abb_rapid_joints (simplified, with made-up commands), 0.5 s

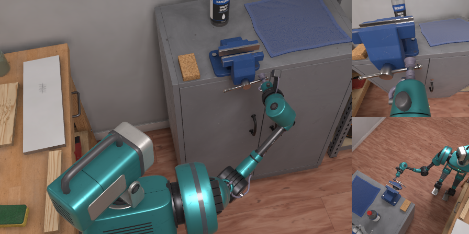R joints 55 18 54 90 -126 71 -61, 519 -496 966, 99 0 -16, 2 -99 12, 40. Torso joints 377. Camera -401 -102 2069, 59 -6 -80, -18 -98 -6
MoveAbsJ [54.7,18.4,53.8,89.8,-126.4,71.0,-61.4], v10, fine, tool0;
g_MoveTo 40.0;
Set_torso [377.0];

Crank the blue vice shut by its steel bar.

MoveAbsJ [47.3,3.2,52.3,97.9,-128.1,64.1,-66.7], v200, fine, tool0;
